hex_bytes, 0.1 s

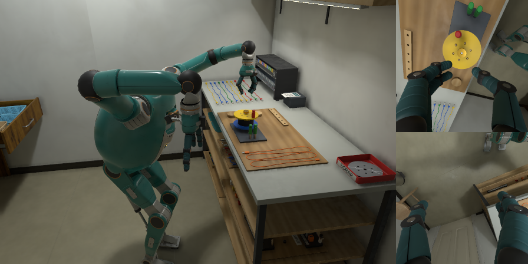R -31 489 823, 0 100 0, 21 0 98, 126, tips 0 -75 146, 12 74 147, -12 74 147. L 255 540 1573, 0 100 0, -92 0 -38, 36, tips 0 27 146, 12 -26 147, -12 -26 147. Base. Camera 785, -1 45 89, 100 2 0

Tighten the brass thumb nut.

8008008008008008000008008008008008008008008008007FA8047D6800800800B60800800800800800800800800800800800800
